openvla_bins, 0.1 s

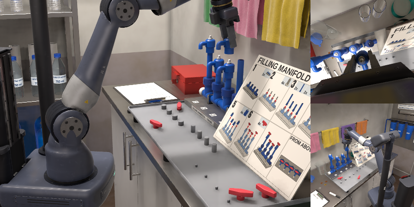R 248 -203 1398, 25 89 38, 30 30 -91, 37. Base. Camera 580, -1 -95 -31

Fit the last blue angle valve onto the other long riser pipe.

136 132 123 128 128 128 62 128 128 128
